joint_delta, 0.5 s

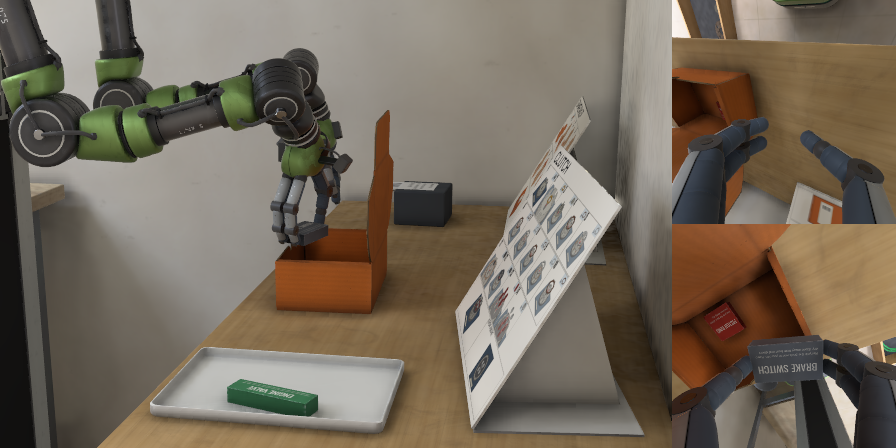R joints -8 9 97 38 -86 122, 527 -77 1008, -3 6 -100, -31 -95 -5, 70, tips 0 -41 145, 12 46 146, -12 46 146. L joints 5 -4 111 -17 -90 -93, 498 238 999, 27 -36 -89, 6 93 -36, 35, tips 0 27 145, 12 -25 147, -12 -26 147. Torso joints 795. Base. Camera 904 -1536 1367, -21 95 -23, 98 22 -1

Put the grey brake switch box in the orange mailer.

R384556369526511359485t500509499i500491500m500492500 L500499501500500500499t500500500m500500500 B500500500
